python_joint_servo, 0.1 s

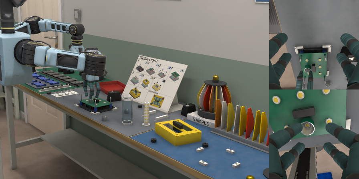R joints 80 51 -85 117 -97 90 -16, 414 -168 83, 0 0 -100, -15 -99 0, 34, tips 19 -25 131, 19 25 131, -19 24 131, -19 -24 131. L joints 108 24 -99 95 -74 87 67, 456 44 188, 0 0 -100, 100 -4 0, 80, tips 19 48 131, 19 -48 131, -19 -48 131, -19 48 131. Torso joints 653. Base. Camera -566 -1697 604, 62 74 -26, 77 -64 2
right.servo_j([1.390, 0.898, -1.488, 2.049, -1.699, 1.569, -0.277])
right.gripper.move(0.034)
right.move_thumb(0.019, -0.025, 0.131)
right.move_index(0.019, 0.025, 0.131)
right.move_middle(-0.019, 0.024, 0.131)
right.move_ring(-0.019, -0.024, 0.131)
left.servo_j([1.881, 0.411, -1.727, 1.654, -1.292, 1.516, 1.171])
left.gripper.move(0.080)
left.move_thumb(0.019, 0.048, 0.131)
left.move_index(0.019, -0.048, 0.131)
left.move_middle(-0.019, -0.048, 0.131)
left.move_ring(-0.019, 0.048, 0.131)
torso.move(0.653)
base.move(0.000, 0.000, 0.000)

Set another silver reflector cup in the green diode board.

right.servo_j([1.411, 0.950, -1.435, 1.920, -1.656, 1.606, 0.051])
right.gripper.move(0.033)
right.move_middle(-0.019, 0.024, 0.130)
right.move_ring(-0.019, -0.025, 0.131)
left.servo_j([1.881, 0.410, -1.727, 1.653, -1.292, 1.516, 1.170])
left.gripper.move(0.081)
left.move_ring(-0.019, 0.048, 0.132)
